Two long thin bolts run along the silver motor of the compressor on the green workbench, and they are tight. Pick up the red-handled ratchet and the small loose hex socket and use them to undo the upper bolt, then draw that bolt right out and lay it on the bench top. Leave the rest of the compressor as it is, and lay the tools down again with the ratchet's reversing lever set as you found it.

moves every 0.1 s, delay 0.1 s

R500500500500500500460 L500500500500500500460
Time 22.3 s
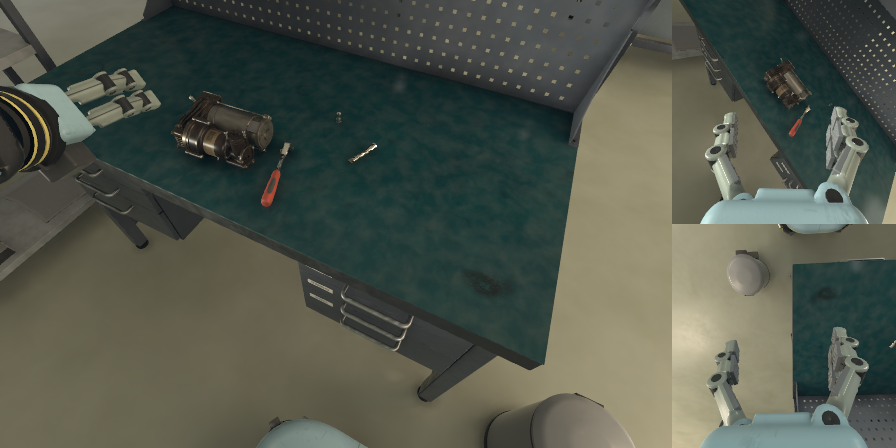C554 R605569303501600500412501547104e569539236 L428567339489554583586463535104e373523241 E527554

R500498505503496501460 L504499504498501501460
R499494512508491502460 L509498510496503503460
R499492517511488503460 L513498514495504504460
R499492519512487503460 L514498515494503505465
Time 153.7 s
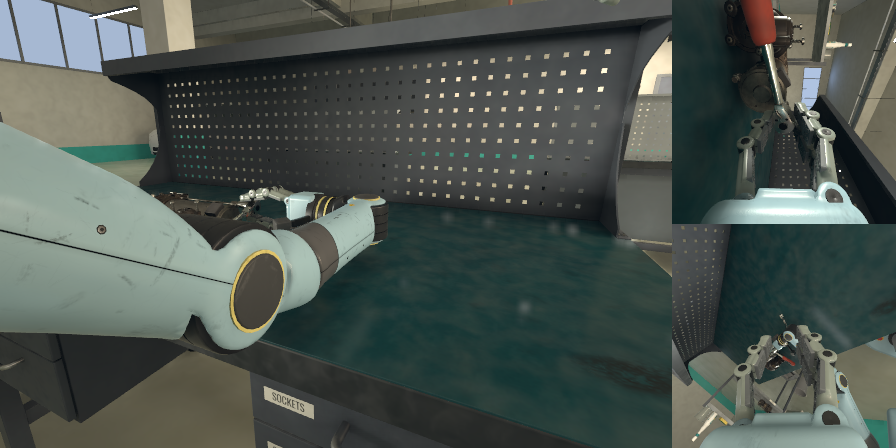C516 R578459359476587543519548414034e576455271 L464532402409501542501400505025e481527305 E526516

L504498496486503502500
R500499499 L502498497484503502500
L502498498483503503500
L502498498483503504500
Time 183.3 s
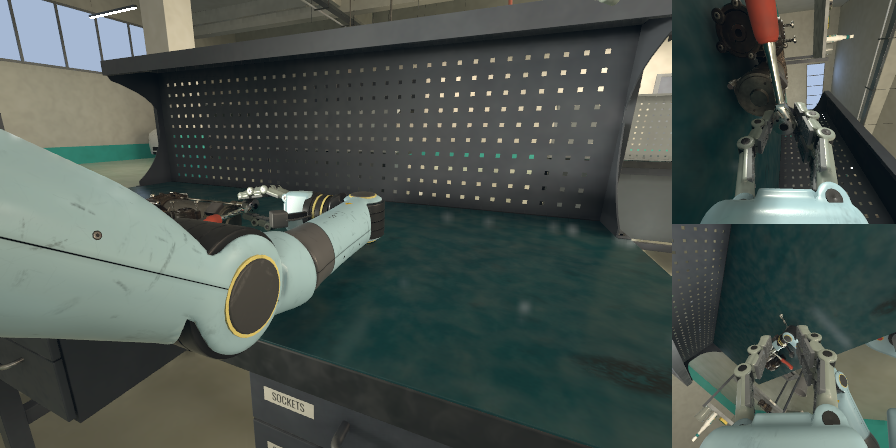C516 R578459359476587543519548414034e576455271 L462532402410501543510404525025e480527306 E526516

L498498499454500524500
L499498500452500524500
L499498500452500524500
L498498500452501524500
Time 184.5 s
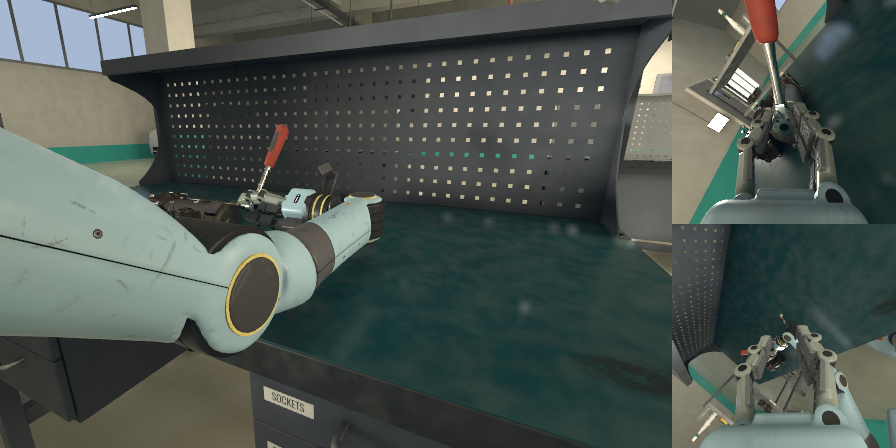C516 R578459359476587543519548414034e576455271 L462532403409500542520588543024e480527306 E526516

L498498499473500514500
L498498499491500505500
hold
hold
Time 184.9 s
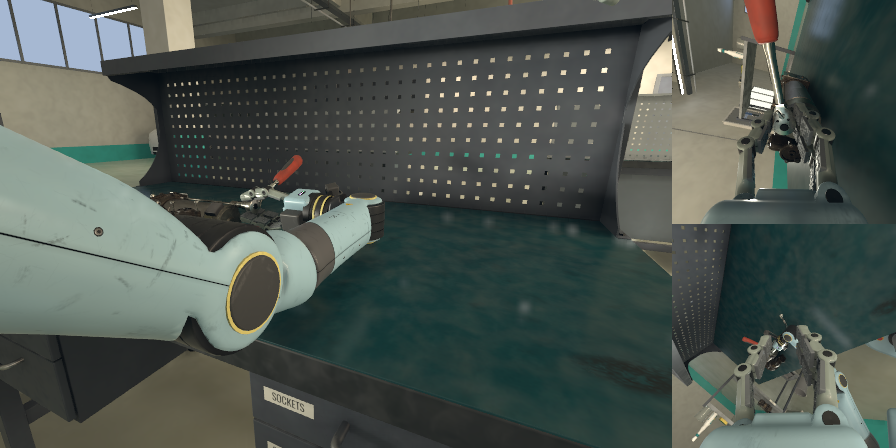C516 R578459359476587543519548414034e576455271 L462532403409500542510598520024e480527306 E526516

L498498499521500490500
L498498499542500480500
L498498499551500476500
L498498499552499476500
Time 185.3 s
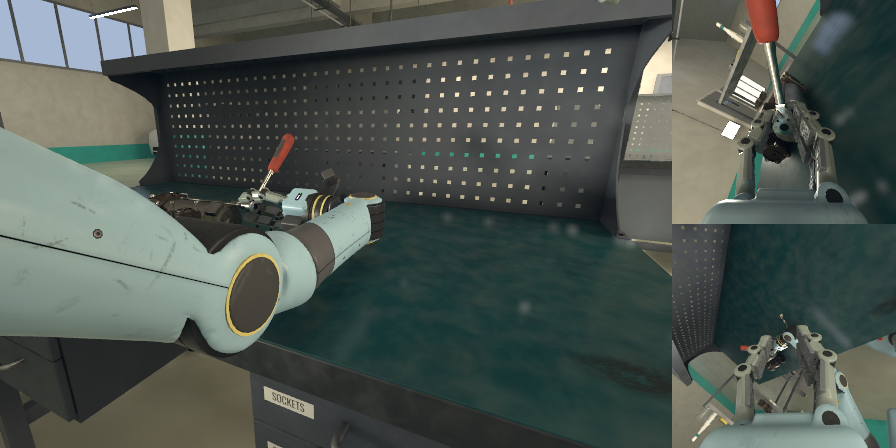C516 R578459359476587543519548414034e576455271 L462532403410500543529573562024e480527306 E526516

L498498499552499475500
L498498499551500475500
L498498499551500476500
L499498500551499476500
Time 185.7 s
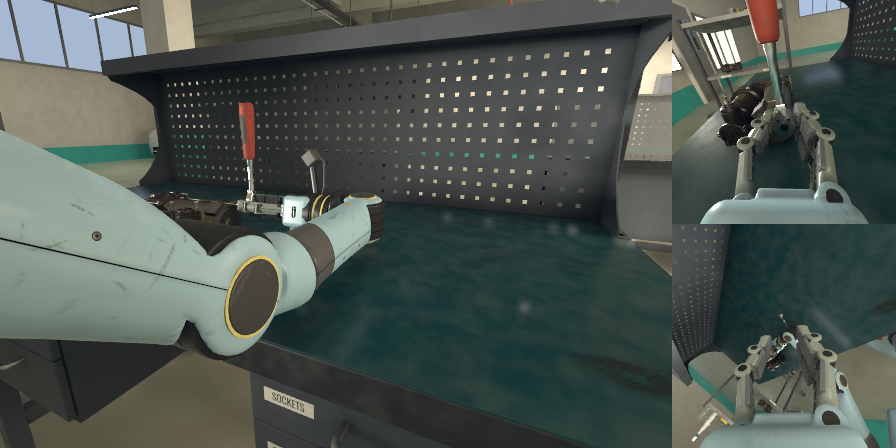C516 R578459359476587543519548414034e576455271 L462532402410500543543498590024e479527306 E526516

L499498500551499475500
L498498500551500476500
L498498500551499476500
L498498500551499476500
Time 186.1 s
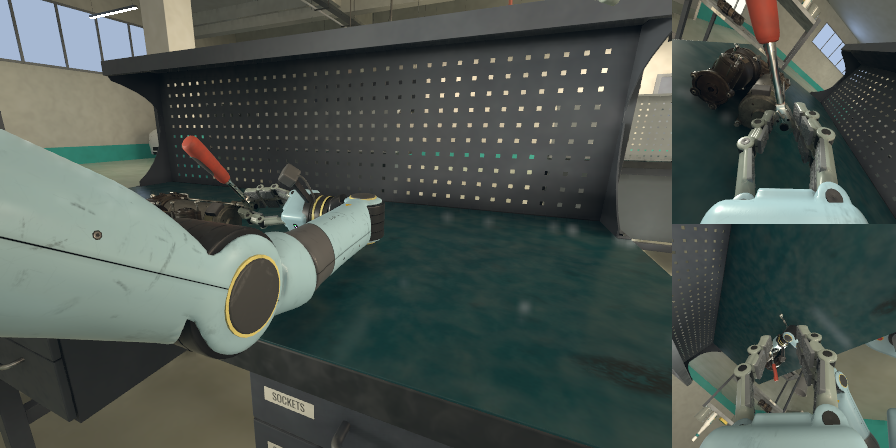C516 R578459359476587543519548414034e576455271 L462532403409500542528425560024e480527306 E526516

L498498500551500476500
L498498500544500479500
L498497500509500495500
L499497500472500514500
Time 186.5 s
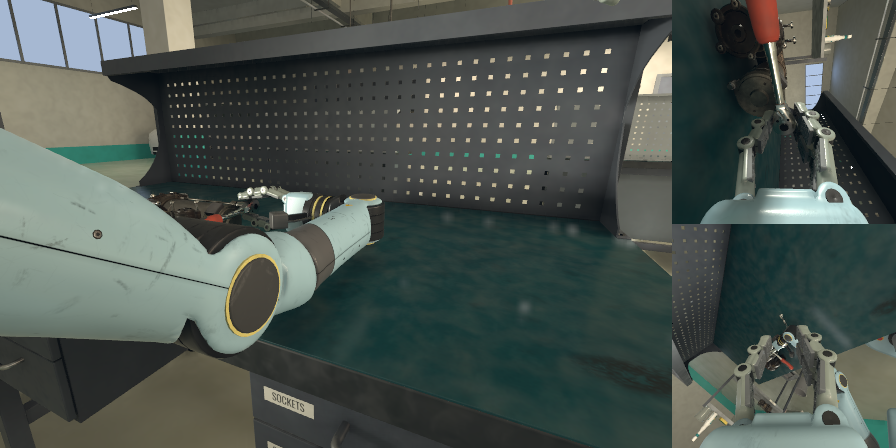C516 R578459359476587543519548414034e576455271 L462532403410501543506401515024e480527306 E526516

L499497500454500523500
L499497500450500525500
L498497500450500525500
L498497500450500525500
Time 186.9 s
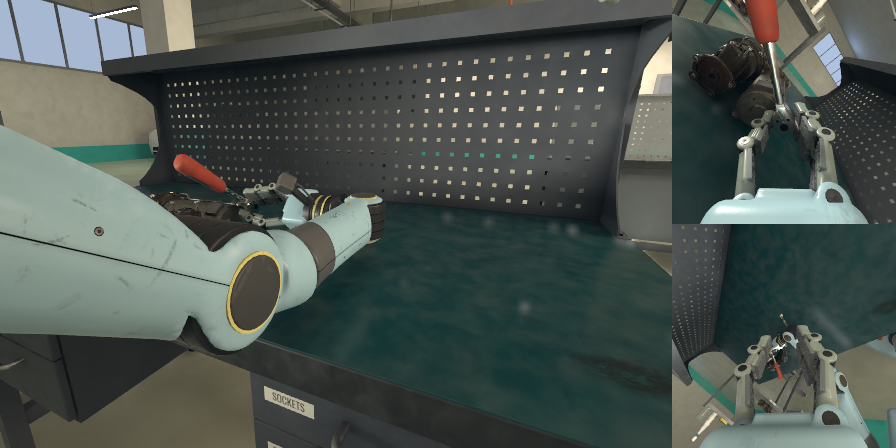C516 R578458359476587543519548414034e576455271 L462532403409501542534442574024e480526306 E526516

L498498500450501525500
L498498500450501525500
L499498500450501525500
L499498500450501525500
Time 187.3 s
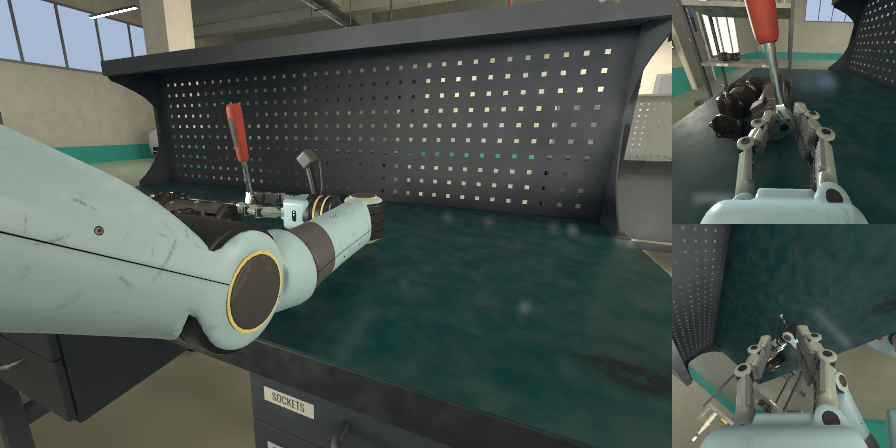C516 R578459359476587543519548414034e576455271 L462532403409501542541522588024e480526306 E526516

L499498500450501525504
L499498500450501524500
L498498499450500524500
L498498499457500521500
